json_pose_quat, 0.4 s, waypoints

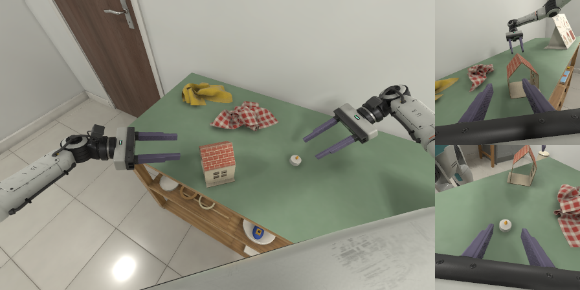R 430 -439 847, -1 75 -66, 100 2 0, 66. L 514 31 894, 0 -97 -26, -100 0 0, 70. Base. Head -14 52. Camera 143 -18 1348, 60 -15 -79, -24 -97 0
{"right": {"position": [0.430, -0.439, 0.847], "rotation": [0.292, -0.640, -0.650, -0.287], "gripper": 0.066}, "left": {"position": [0.514, 0.031, 0.894], "rotation": [0.429, 0.562, -0.561, 0.430], "gripper": 0.070}, "base": [0.000, 0.000, 0.000], "head": [-0.245, 0.909]}

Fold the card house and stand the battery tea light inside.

{"right": {"position": [0.423, -0.390, 0.800]}, "left": {"rotation": [0.429, 0.561, -0.562, 0.429]}, "head": [-0.244, 0.908]}
